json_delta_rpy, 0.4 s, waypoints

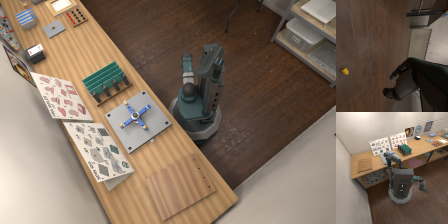R -34 -618 190, -59 -46 -66, 62 -78 -1, 16, tips 15 25 124, 15 69 125, 6 43 75. Base. Camera 233 825 2100, 1 -43 -90, -99 13 -8

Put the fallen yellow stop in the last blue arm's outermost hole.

{"arm": {"position": {"x": -2.4, "y": -0.4, "z": -146.6}, "rotation": {"roll": -0.6, "pitch": 0.8, "yaw": -0.1}, "thumb": {"thumb_x": -0.5, "thumb_y": -0.5, "thumb_z": 0.2}, "index": {"index_x": -0.3, "index_y": 0.0, "index_z": 0.0}, "middle": {"middle_x": -0.1, "middle_y": 0.1, "middle_z": 0.2}}}
